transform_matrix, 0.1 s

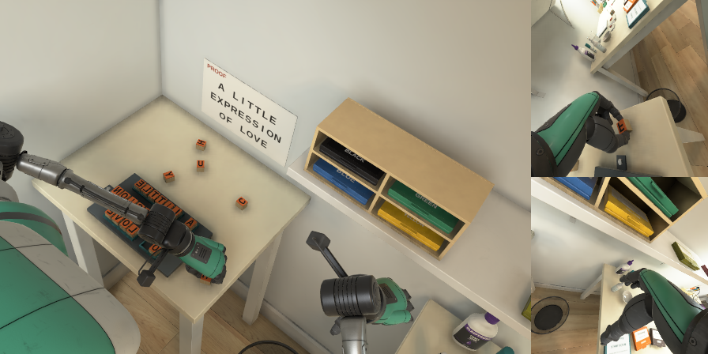R 544 -54 273, 0 0 -100, 100 0 0, 96, tips 15 -12 123, 21 106 124, 4 106 125, -13 107 122, -28 104 102. L 391 234 24, 15 15 -98, -70 71 0, 11, tips 15 -27 124, 15 -64 125, 6 -43 74, -10 -40 66, -22 -39 60. Base. Camera 132 -235 1060, 39 50 -77, 87 -47 13
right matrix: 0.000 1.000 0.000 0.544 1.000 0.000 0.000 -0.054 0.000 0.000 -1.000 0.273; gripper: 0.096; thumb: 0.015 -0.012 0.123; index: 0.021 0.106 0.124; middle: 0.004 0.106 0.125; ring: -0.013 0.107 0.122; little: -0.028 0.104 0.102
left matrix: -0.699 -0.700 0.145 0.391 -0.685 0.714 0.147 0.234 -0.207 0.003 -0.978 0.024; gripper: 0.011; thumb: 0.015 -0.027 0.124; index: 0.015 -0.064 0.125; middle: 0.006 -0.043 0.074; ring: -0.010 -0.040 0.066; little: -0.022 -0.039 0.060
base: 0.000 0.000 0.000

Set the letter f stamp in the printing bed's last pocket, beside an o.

left matrix: -0.699 -0.701 0.145 0.391 -0.685 0.713 0.147 0.234 -0.207 0.003 -0.978 0.027; gripper: 0.000; thumb: 0.016 -0.042 0.120; index: 0.017 -0.051 0.121; middle: 0.006 -0.043 0.071; ring: -0.010 -0.040 0.063; little: -0.021 -0.039 0.057
